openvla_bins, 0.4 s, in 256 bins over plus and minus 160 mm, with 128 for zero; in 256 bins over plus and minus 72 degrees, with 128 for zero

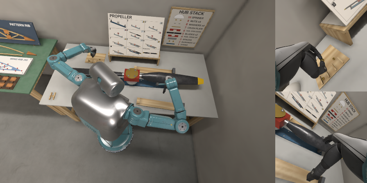R 230 -50 1067, -4 47 88, 31 -83 46, 96, tips 15 -22 118, 21 115 118, 4 117 120. L -470 -397 1414, -5 47 88, -21 86 -47, 2, tips 18 -34 106, 19 -58 107, 7 -45 63. Base. Camera 1199, 4 -47 -88

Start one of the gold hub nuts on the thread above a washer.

128 128 128 128 128 128 255 128 128 128 128 128 128 128 128 128 196 143 96 129 119 111 0 128 128 128 128 128 128 128 128 128 128 128 128
